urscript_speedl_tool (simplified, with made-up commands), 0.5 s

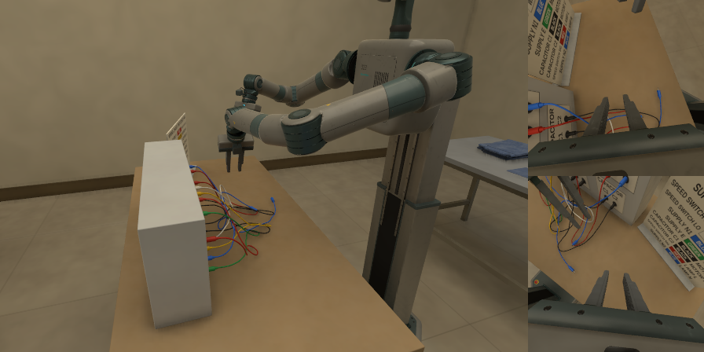R -105 402 1359, -23 94 -26, -75 1 66, 34. L -116 463 1152, -11 90 43, 97 0 24, 34. Base. Camera 646, 0 40 92, 100 -1 0

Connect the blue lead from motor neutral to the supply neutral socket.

right: speedl(in_tool([0.000, 0.000, 0.000, 0.00, 0.00, 0.00]), a=5)
right: rq_move(188)
left: speedl(in_tool([-0.027, 0.026, 0.016, -0.29, -0.13, 0.65]), a=5)
left: rq_move(188)
set_base([0.000, 0.000, 0.000])
